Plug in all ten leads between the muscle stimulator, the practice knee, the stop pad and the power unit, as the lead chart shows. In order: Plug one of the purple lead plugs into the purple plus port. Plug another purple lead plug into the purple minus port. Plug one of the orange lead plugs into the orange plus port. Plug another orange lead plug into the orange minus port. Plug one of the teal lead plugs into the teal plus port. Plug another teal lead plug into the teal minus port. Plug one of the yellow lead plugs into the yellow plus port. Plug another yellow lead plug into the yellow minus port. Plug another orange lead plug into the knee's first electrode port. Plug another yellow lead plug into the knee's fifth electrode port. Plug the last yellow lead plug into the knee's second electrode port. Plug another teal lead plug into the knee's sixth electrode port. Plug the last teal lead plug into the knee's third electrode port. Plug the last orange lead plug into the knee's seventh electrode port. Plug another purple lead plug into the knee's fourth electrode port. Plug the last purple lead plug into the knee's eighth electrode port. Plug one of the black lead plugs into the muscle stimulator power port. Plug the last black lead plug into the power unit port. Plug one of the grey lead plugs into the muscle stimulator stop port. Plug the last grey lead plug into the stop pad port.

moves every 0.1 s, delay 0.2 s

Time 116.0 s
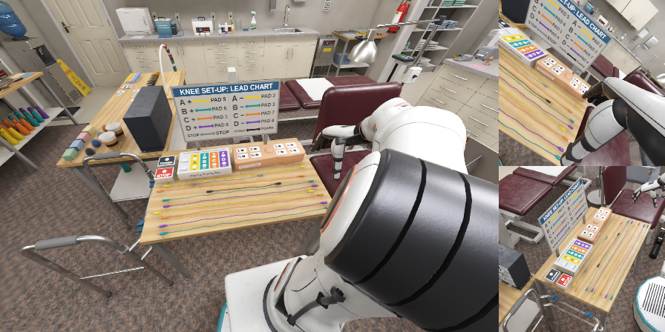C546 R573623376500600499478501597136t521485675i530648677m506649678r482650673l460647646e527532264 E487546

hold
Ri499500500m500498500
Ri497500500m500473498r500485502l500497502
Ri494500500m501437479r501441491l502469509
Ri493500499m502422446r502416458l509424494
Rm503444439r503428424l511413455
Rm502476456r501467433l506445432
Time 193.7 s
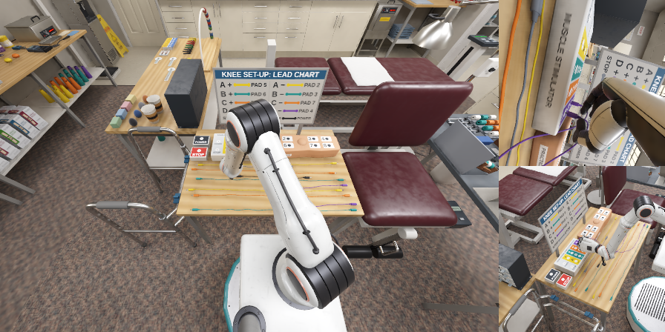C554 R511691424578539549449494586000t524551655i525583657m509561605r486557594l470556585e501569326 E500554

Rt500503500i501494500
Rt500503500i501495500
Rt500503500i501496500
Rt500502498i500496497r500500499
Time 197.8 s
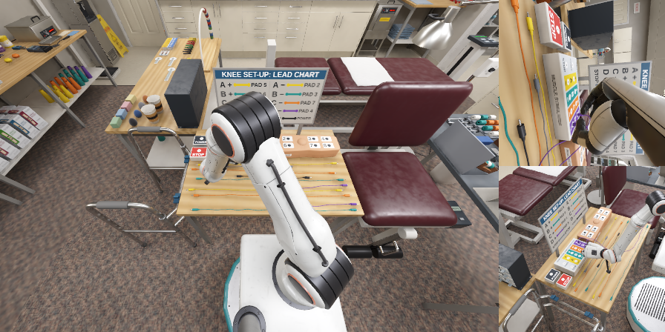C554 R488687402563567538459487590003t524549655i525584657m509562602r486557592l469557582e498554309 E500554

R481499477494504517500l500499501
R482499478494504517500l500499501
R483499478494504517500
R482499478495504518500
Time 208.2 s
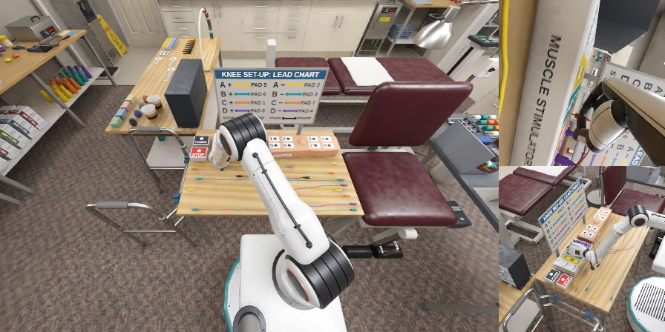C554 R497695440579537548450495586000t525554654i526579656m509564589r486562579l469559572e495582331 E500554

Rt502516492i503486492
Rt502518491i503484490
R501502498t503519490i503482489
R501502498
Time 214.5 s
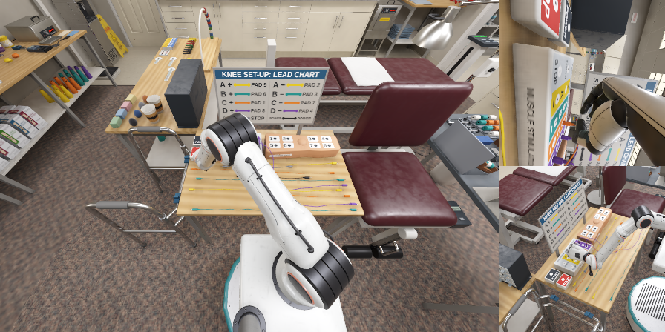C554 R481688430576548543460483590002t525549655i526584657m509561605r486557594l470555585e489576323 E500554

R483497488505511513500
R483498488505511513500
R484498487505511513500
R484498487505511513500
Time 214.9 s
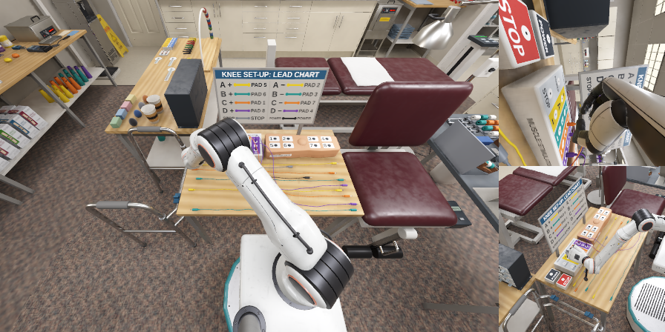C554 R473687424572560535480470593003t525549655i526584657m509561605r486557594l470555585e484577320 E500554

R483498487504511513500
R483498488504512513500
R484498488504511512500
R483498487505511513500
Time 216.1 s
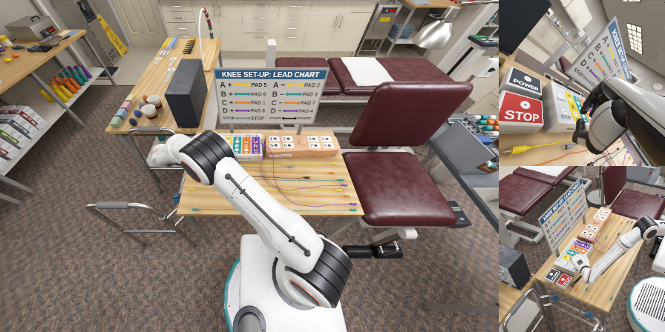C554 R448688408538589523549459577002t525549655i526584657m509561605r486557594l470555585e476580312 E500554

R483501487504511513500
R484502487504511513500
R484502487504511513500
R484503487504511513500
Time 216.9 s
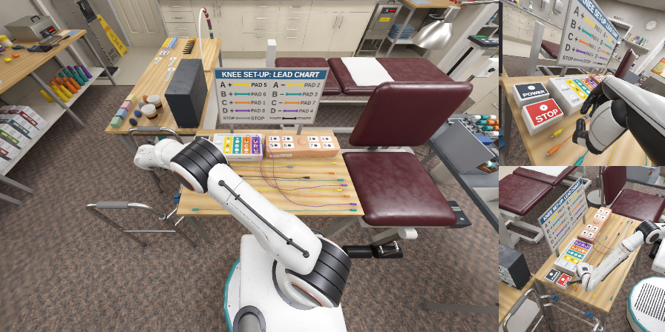C554 R432691398510595529584477548003t525549655i526584657m509561605r486557594l470555585e472582308 E500554

R484512487504511513500
R485519489504509512500
R489524491503506509500
R494525494501504506500
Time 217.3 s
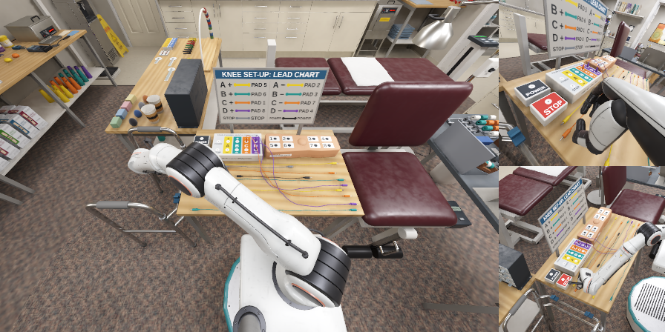C554 R423695392496593536594492532003t525549655i526584657m509561605r486557594l470555585e470583306 E500554

R498519497
R501510499
R501503499
hold
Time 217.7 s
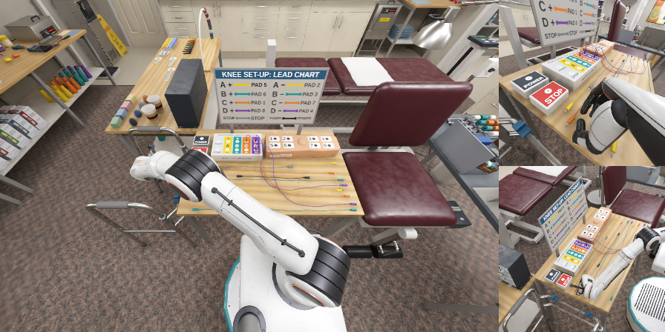C554 R420705390490591539597500525003t525549655i526584657m509561605r486557594l470555585e467589307 E500554

hold
R501501509
R502504518
R502508523
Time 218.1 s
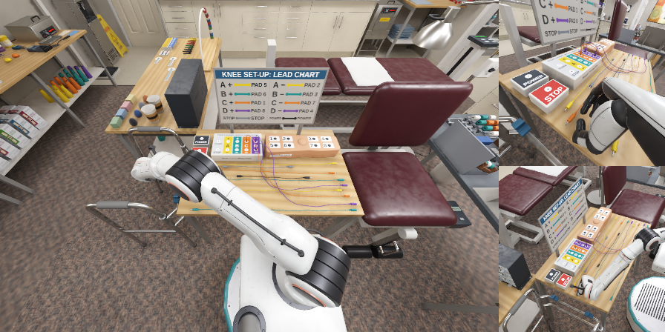C554 R419707391490591539597500526003t525549655i526584657m509561605r486557594l470555585e467590307 E500554

R500511522501499500500
R500515517
R500518510501499501500
R500515504
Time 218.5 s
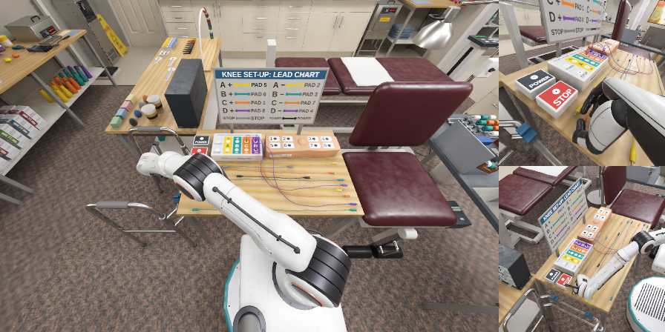C554 R420710399490592539597500526003t525549655i526584657m509561605r486557594l470555585e467598311 E500554

R501510500
R501508492
R501502486
R501501482
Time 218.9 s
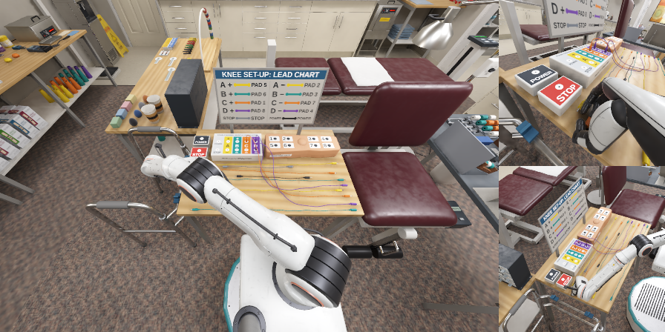C554 R420717402489591539596500526002t525550654i526584656m509562605r486557594l470555585e467605313 E500554

R501499484t498499501i499500501
R500489491
R501479498500498500500
R502477501500492500500
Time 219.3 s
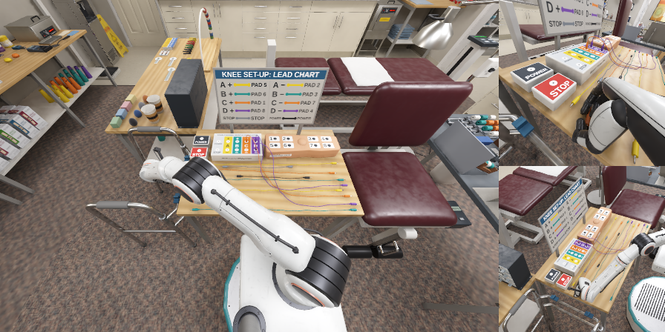C554 R419717397489591540596500526001t525550654i526584656m509562605r486557594l470555585e466601310 E500554

R504483501500487500500
R505488499500484500500t501500500
R505490498501482500500
R506491497501482501500
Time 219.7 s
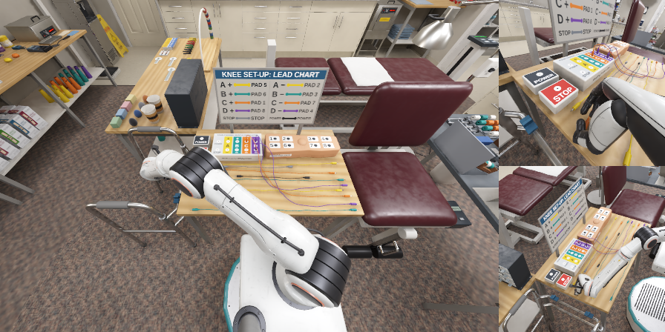C554 R420709397483591538592500540002t524549655i525584657m509562605r486557594l470555585e469590309 E500554

R507493497501482501500
R508494497501482501500
R508495496501483501500
R508495496501483501500
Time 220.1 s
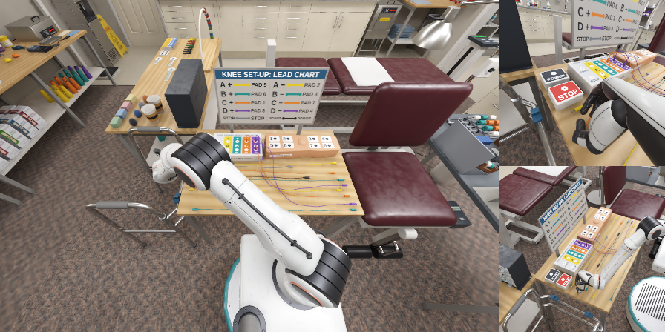C554 R421707396473591532577500564002t525549655i525584657m509562605r486557594l470555585e474577308 E500554

R508496496501483501500
R508498496500484501500
R507498496500484501500
R507498497501485501500
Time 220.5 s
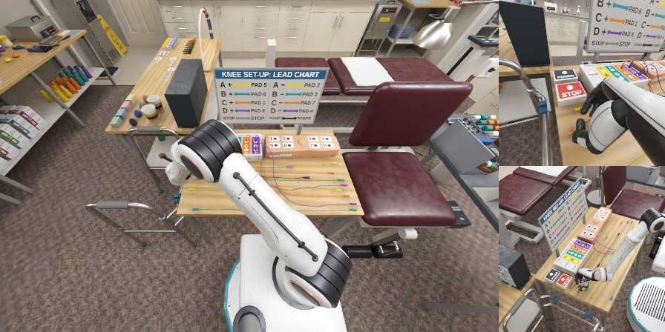C554 R424705394464590524557500582002t525549655i525584657m509562605r486557594l470555585e480568308 E500554

R507499497501486501500
R507500497500487501500
R505499497500488501500
R505499498501489501500
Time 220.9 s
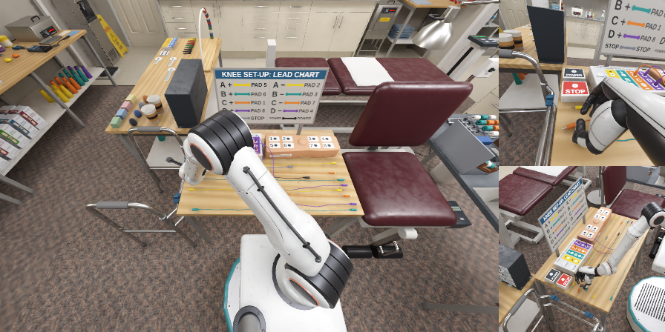C554 R426706392459590516537500593002t525549655i525584657m509562605r486557594l470555585e486564310 E500554

R505500498501489501500
R505500499500489501500
R505500498500490501500
R505500498501490501500
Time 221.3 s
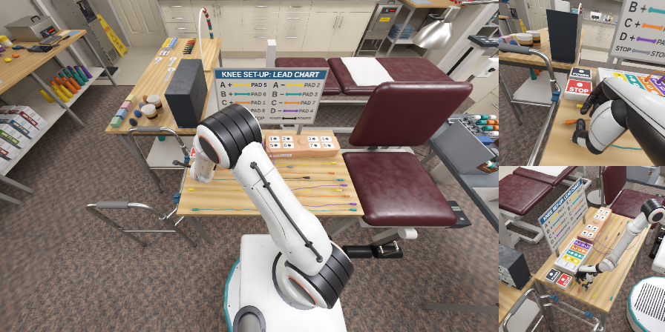C554 R428706390457590509520500598002t525549655i525584657m509562605r486557594l470555585e490562312 E500554

R504501498501491501500
R504503498500493501500
R503503498500495501500
R503502499
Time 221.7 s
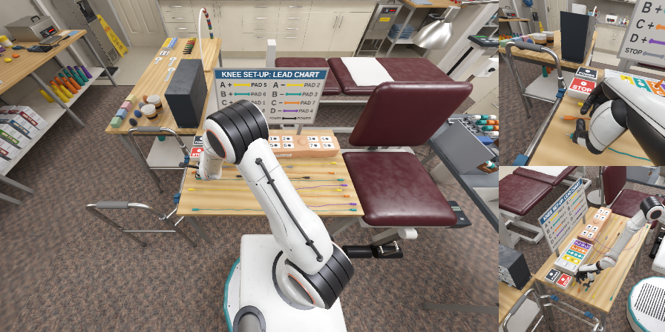C554 R429707389456590503506500600002t525549655i525584657m509562605r486557594l470555585e493562314 E500554

hold
hold
hold
R491503502500499498500
R483508504500497496500
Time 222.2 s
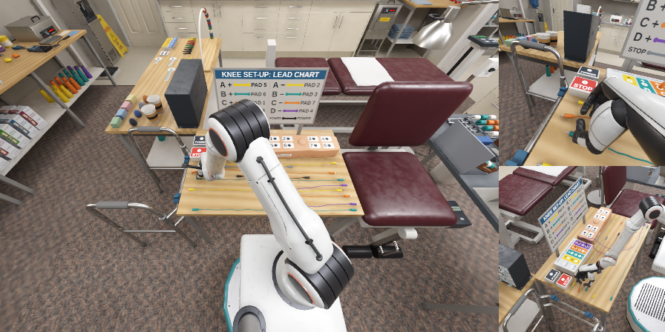C554 R430708389455589502503500600002t525549655i525584657m509562605r486557594l470555585e494562316 E500554

R480509504500496493500
R482507504501495490500
R483506503501494490500
R487508502500495492500
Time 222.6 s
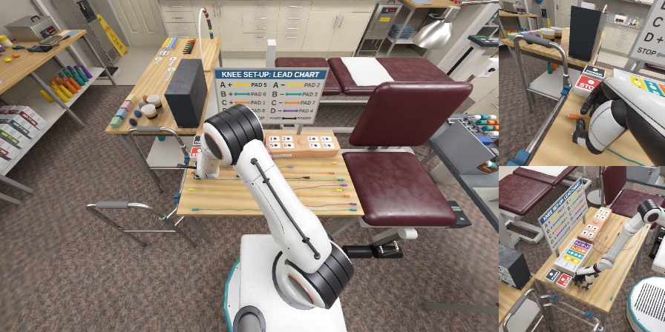C554 R424712390460592500499500600002t525549655i525584657m509562605r486557594l470555585e491566316 E500554

R492510501500496495500
R496510500
R500507499
R501503499501500500500
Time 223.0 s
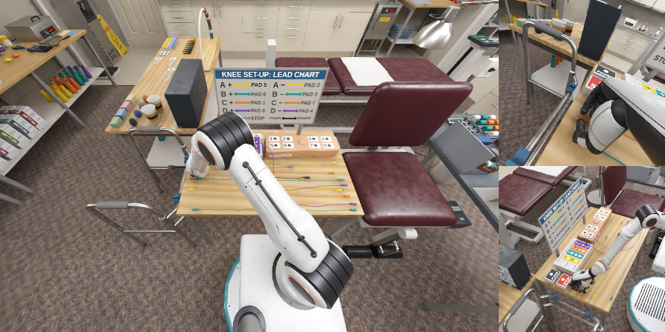C554 R419716392472596497492501600002t525549655i525584657m509562605r486557594l470555585e486571317 E500554

R501502499
Rt499500500
hold
Rt499501500i500498500
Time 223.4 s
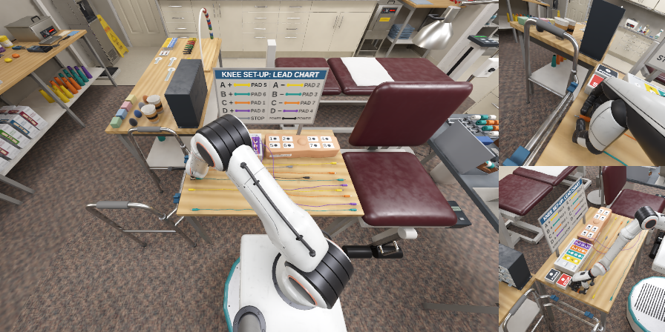C554 R419718392472596498491500600002t525549654i525584657m509562605r486557594l470555585e485572317 E500554

Rt500504500i501495500
hold
Ri501495501
Rt500504498i500495497m500500499r500500498l500501499
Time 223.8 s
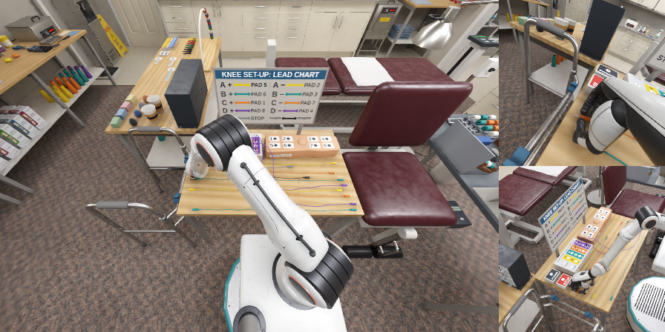C554 R418718392472596498491500600000t524550654i526582656m509562605r486557594l470555585e485573317 E500554

Rt501511494i502489493m500500496r500500496l501500496
Rt502518490i503483489m500499495r500500496l501501496
Ri503484491m500500495r500500496l501501496
R501500499t502518492i502484491m500500495r500500496l501501496
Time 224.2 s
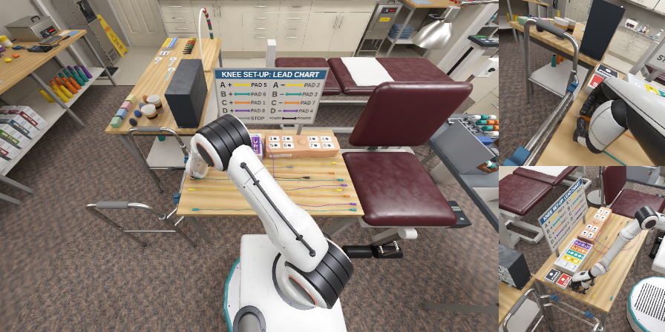C554 R418718392472596498491500600000t525552653i526579656m509562604r486557592l470556583e485573317 E500554

R496498498m500500495r500500496
R492496497m500500496r500501496l500501497
R493496497t502517492i503485492m500500496r500501496l500501497
Rt502512494i502489494m500500496r500501496l500501497
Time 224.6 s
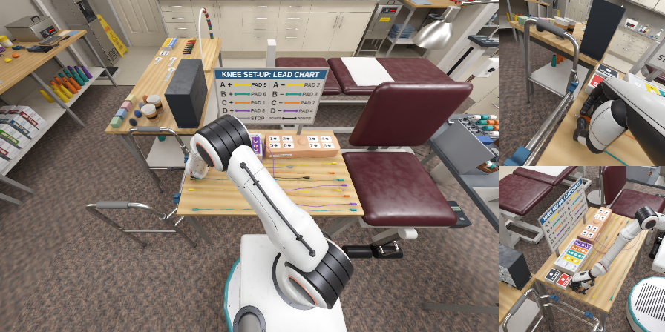C554 R418718391473596497491500600000t525553653i526578655m509561597r486557587l470557578e485573317 E500554

Rt501508497i500493497m500500496r500501496l500501497
Rt501507497m500501496r499501496l500501497
Ri500493497r499501497
Rm500502498r499502498l500501498
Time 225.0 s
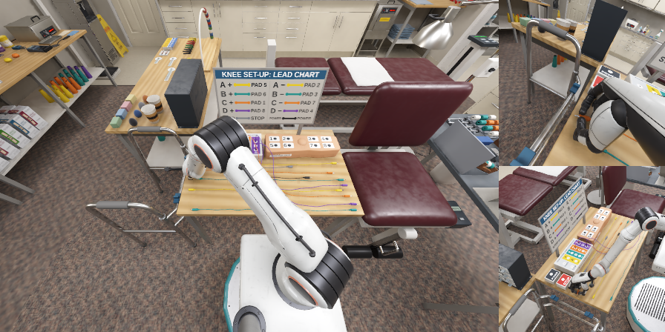C554 R416717391473596498491500600000t525553654i527579656m509561592r486558582l470558574e484573316 E500554

Rt501505497i501495497r500501500l500501500
Rt500502499i500498499m500500501r500500501l500500501
Rt500499500i500501500m500499501r500499501
Rt500499500i500501500
